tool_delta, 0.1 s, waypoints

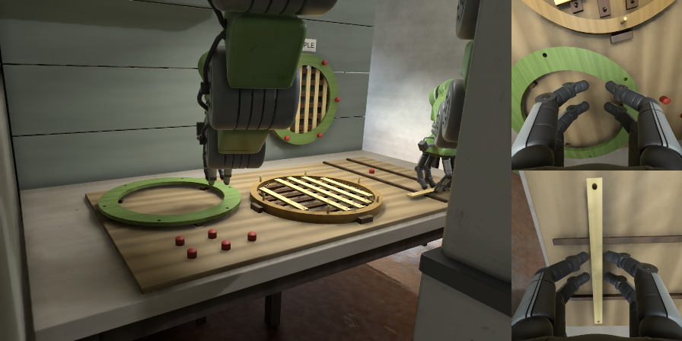R 523 313 1072, 0 100 0, -52 0 85, 22, tips 18 -19 146, 18 19 146, -18 19 146, -18 -19 147. L -87 259 918, 0 100 0, 29 0 -96, 24, tips 18 20 147, 18 -20 146, -18 -19 146, -18 20 146. Base. Camera 350, 1 25 97, 100 -3 0

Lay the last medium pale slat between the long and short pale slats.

R500500507500499500501i500499500m500500500r500500500 L500500500500500500500t500501500i500499500m500500500r500501500 B500500500
